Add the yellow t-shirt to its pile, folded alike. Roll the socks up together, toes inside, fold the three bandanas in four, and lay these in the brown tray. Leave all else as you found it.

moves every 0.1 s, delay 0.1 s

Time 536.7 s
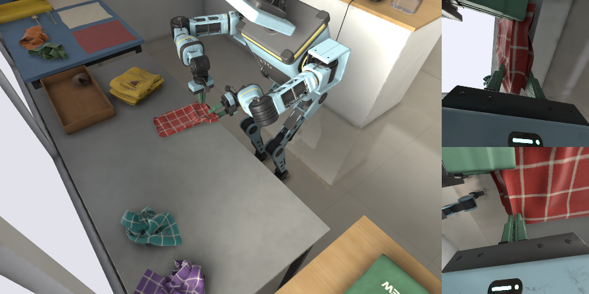C550 R473740522500600500417500444002e446682594 L485742503414530458526595515043e540693456

L500500500500500500504
L501499501499500500500
hold
L501501501
L501502500
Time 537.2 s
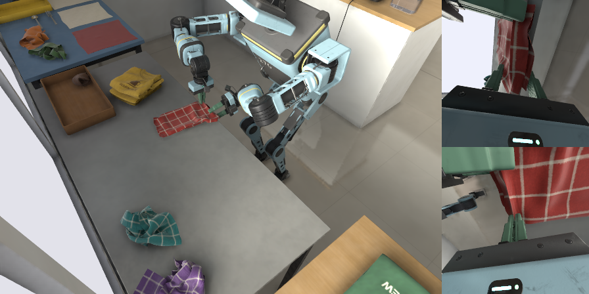C550 R473740522500600500417500444002e446682594 L485742503414530458526596514047e539693456

L500502500
hold
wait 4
L501500500
L502500501
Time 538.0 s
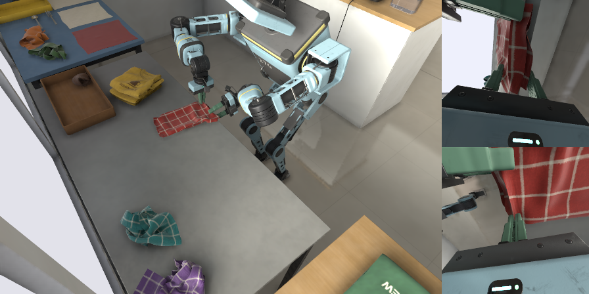C550 R473740522500600500417500444002e446682594 L485743503414530458526596514047e539693457

L502500501
L503500502
L503500502
L503500502
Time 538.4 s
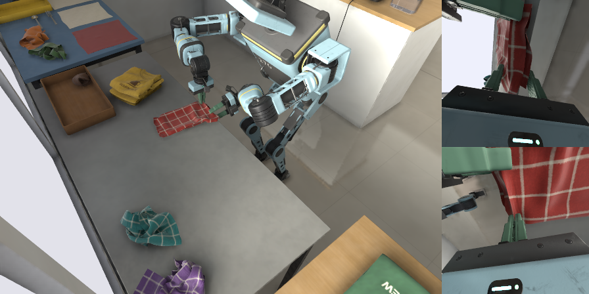C550 R473740522500600500417500444002e446682594 L486743503414530458526596514047e539693457

L503500502
L503500502
L502501501501500500500
L501501501
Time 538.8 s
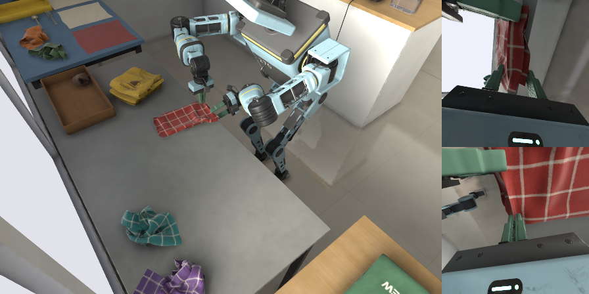C550 R473740522500600500417500444002e446682594 L488743504414530458526596514047e539694457

hold
hold
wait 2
R500500500500500500520
R501500501 L501500500
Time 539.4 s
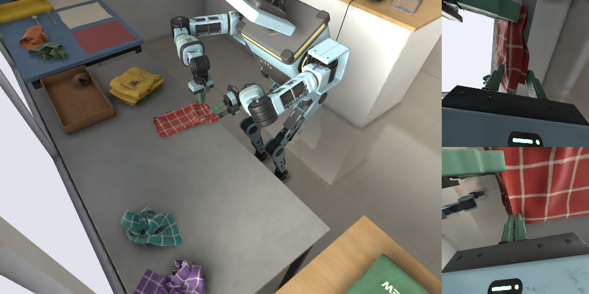C550 R473740522500600500417500444002e446682594 L488743505414530458526595515047e539694457

hold
R502500502 L503500501
R504500502500500500522 L504500501500500500503
R505500503 L505500502
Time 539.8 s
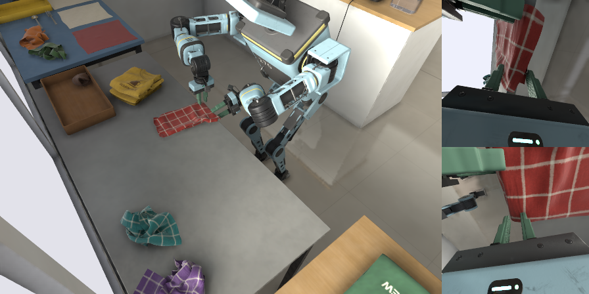C550 R474740523500600500417500444029e446682594 L489743505414530458526595515047e539695457

R505499503 L505499501
R504499503 L505499501
R504499503 L505499501
R504500503 L505498501
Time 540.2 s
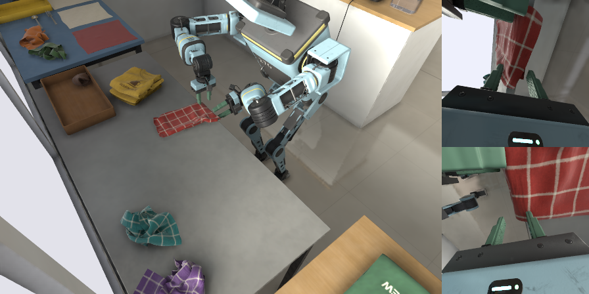C550 R476740524500600500417500444044e446682594 L491742505414530458526595515050e539695457

R503500502 L504498500
R502500501 L502498500
R501500501 L501499500
hold
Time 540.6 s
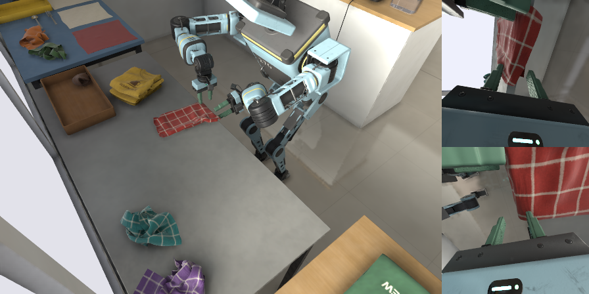C550 R477740525500600500417500444044e446682595 L492742506414530458526595515050e539695457

hold
hold
R500498500500500500506 L501497500500500498510
R500495500 L503494500501500497500
R500490500 L505488500503499495500e502489494
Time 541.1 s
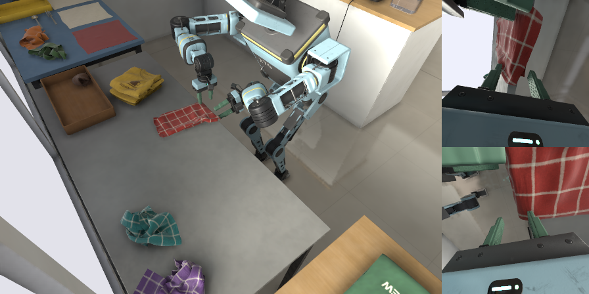C550 R477739525500600500417500444050e446682595 L493741506415532458528595515060e539695457

R501487500 L507483499505499492500e505487491
R501484500 L507478499507499490500e508484486
R500483500500500500516 L507477498508498488506e509483485
R500483500 L505478498508498486500
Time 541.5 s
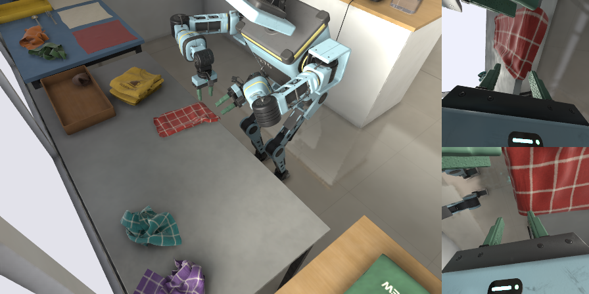C550 R478733525500600500417500444057e446679595 L496733505420545461539589523066e542690453

R499486500 L503482498508499485500
R495488499500501500500 L499486497508499485500
R490489497 L494488495508498484500
R485490496 L489489492508498484500
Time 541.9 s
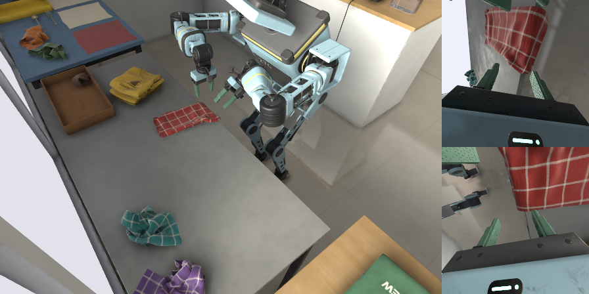C550 R476727524500600500417500444066e446676595 L496726504433566466557575534066e546684448

R482491495500501500500 L485490490508499484500
R480492493 L483491488508499485500
R478493492500501500500 L481492486508499485500
R478495492e501493497 L480495486508499484500
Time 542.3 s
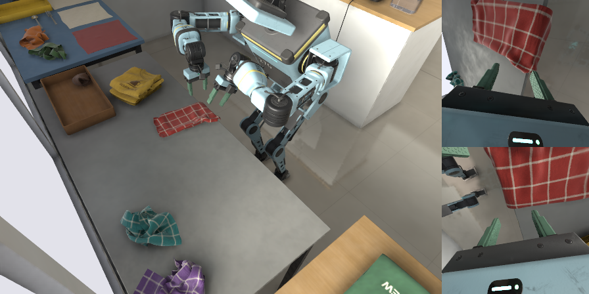C550 R468723522500600500416500445066e446674595 L490721499452584474571555543066e549680444

R480496491500501501500e501496495 L480498486508499484500
R482498491e501498494 L481500487507499486500
R483500491500501500500 L481501488507500488500
R483500490 L479502487507500488500
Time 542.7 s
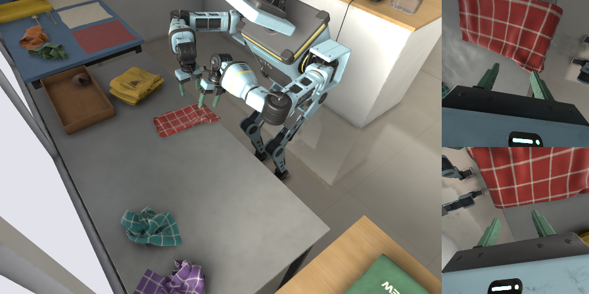C550 R460722518500600500416500446066e447673594 L481720493472595484581532550066e548679445

R483500490500501500500 L478502486506500488500
R483501490 L478502486506500489500
R484501490 L478501486506500490500
R487501490 L481501487505500491500
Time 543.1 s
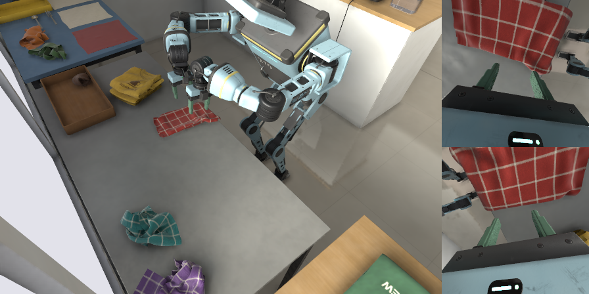C550 R452722514500600500415500447066e447673590 L472721487490599494585512552066e543680450

R489501492 L484501490504499492500
R493501494 L489501493502499495500
R496500497 L493501496501500498500
R498500499
